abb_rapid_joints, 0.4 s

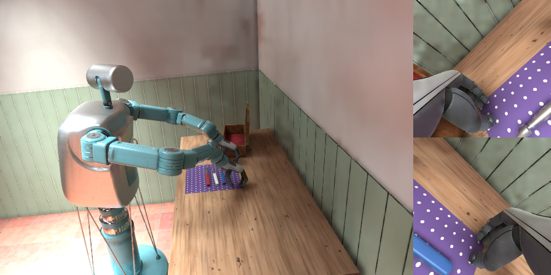R joints 91 20 -101 80 46 -61 77, 630 -81 15, 0 0 -100, 100 0 0, 25, tips 15 27 124, 21 67 125, 4 67 125. L joints 76 31 -78 86 38 -66 60, 630 152 15, 0 0 -100, -100 0 0, 25, tips 15 -27 124, 21 -67 125, 4 -67 125. Torso joints 242. Base. Camera 512 -1332 796, 0 92 -39, 100 -4 -9
T_ROB_R: MoveAbsJ [91.4,20.1,-101.3,80.0,46.2,-60.7,76.8], vmax, fine, tool0;
T_ROB_R: g_MoveTo 24.8;
T_ROB_R: Set_thumb [14.8,27.1,124.2];
T_ROB_R: Set_index [21.4,66.7,124.9];
T_ROB_R: Set_middle [3.8,67.0,125.1];
T_ROB_L: MoveAbsJ [75.9,31.1,-77.6,85.7,37.7,-66.4,60.1], vmax, fine, tool0;
T_ROB_L: g_MoveTo 25.4;
T_ROB_L: Set_thumb [15.1,-26.5,124.5];
T_ROB_L: Set_index [20.9,-67.0,125.3];
T_ROB_L: Set_middle [4.3,-66.8,125.4];
Set_torso [242.1];
Set_base [0.0,0.0,0.0];

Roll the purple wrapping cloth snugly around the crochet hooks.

T_ROB_R: MoveAbsJ [91.2,20.4,-101.4,81.2,45.5,-61.2,77.7], vmax, fine, tool0;
T_ROB_R: g_MoveTo 13.1;
T_ROB_R: Set_thumb [15.5,33.4,124.2];
T_ROB_R: Set_index [21.4,60.7,125.0];
T_ROB_R: Set_middle [3.8,58.6,125.2];
T_ROB_L: MoveAbsJ [75.5,31.6,-77.6,86.7,37.3,-66.7,60.6], vmax, fine, tool0;
T_ROB_L: g_MoveTo 10.6;
T_ROB_L: Set_thumb [14.7,-35.4,124.7];
T_ROB_L: Set_index [20.9,-58.7,125.5];
T_ROB_L: Set_middle [4.4,-58.4,125.5];
Set_base [0.1,-0.2,0.0];
